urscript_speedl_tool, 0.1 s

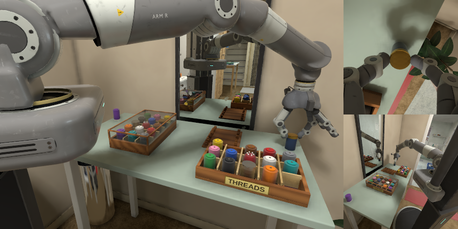R 460 307 669, 5 99 10, 100 -4 -8, 33, tips 0 -30 176, 30 124 157, 0 26 178, -30 124 158. Base. Camera 375, 0 32 95, 100 1 0

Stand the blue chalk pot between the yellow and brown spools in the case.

speedl(in_tool([0.006, -0.018, -0.159, 0.00, 0.00, 0.00]), a=5)
rq_move(229)
set_thumb([0.000, 0.038, -0.018])
set_index([0.000, -0.017, 0.016])
set_middle([0.000, -0.057, -0.033])
set_ring([0.000, -0.017, 0.015])
set_base([0.000, 0.000, 0.00])
